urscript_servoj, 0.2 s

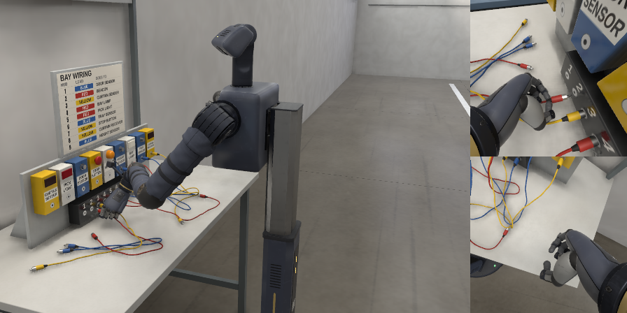R joints -34 66 42 110 78 -95 17, 312 -490 208, -50 21 -84, 84 -12 -53, 10, tips 18 29 107, 17 65 108, 6 43 75, -10 40 66, -22 39 60. L joints 38 5 -61 73 -1 -95 157, 590 56 31, 53 -21 -82, 1 -97 26, 0, tips 17 -36 106, 19 -55 108, 6 -45 66, -10 -42 59, -21 -41 54. Torso joints 831. Base. Camera -420 1534 803, 29 -91 -29, -95 -31 2
servoj([-0.5988, 1.1457, 0.7343, 1.9242, 1.3614, -1.6567, 0.2904]) # right
rq_move(228) # right
set_thumb([0.018, 0.029, 0.107]) # right
set_index([0.017, 0.065, 0.108]) # right
set_middle([0.006, 0.043, 0.075]) # right
set_ring([-0.010, 0.040, 0.066]) # right
set_little([-0.022, 0.039, 0.060]) # right
servoj([0.6632, 0.0902, -1.0586, 1.2736, -0.0150, -1.6503, 2.7406]) # left
rq_move(255) # left
set_thumb([0.017, -0.036, 0.106]) # left
set_index([0.019, -0.055, 0.108]) # left
set_middle([0.006, -0.045, 0.066]) # left
set_ring([-0.010, -0.042, 0.059]) # left
set_little([-0.021, -0.041, 0.054]) # left
set_torso([0.831])
set_base([0.000, 0.000, 0.0000])

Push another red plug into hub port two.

rq_move(227) # right
set_thumb([0.018, 0.028, 0.107]) # right
set_index([0.017, 0.066, 0.108]) # right
set_middle([0.006, 0.044, 0.075]) # right
set_little([-0.021, 0.039, 0.060]) # right
set_thumb([0.018, -0.039, 0.104]) # left
set_index([0.020, -0.051, 0.107]) # left
set_little([-0.021, -0.041, 0.053]) # left
